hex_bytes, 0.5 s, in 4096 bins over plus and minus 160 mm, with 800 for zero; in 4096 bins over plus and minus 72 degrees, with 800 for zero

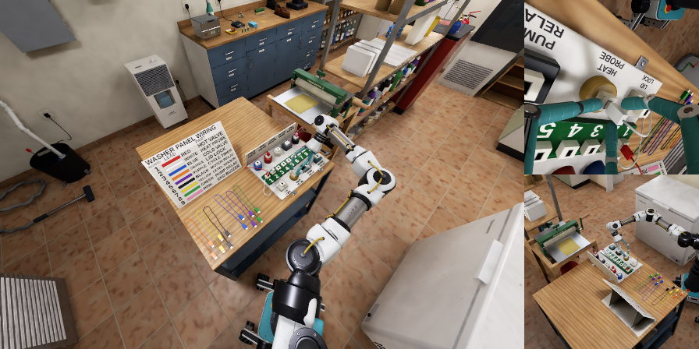R 191 834 581, -47 79 -40, -59 -62 -52, 28, tips 0 -20 199, 18 10 199, -18 10 199. Base. Head -71 56. Camera 902, 0 83 56, 100 0 0

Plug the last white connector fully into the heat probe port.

7FE84777E93D80A802D88800800800800800800800800800800800800800800
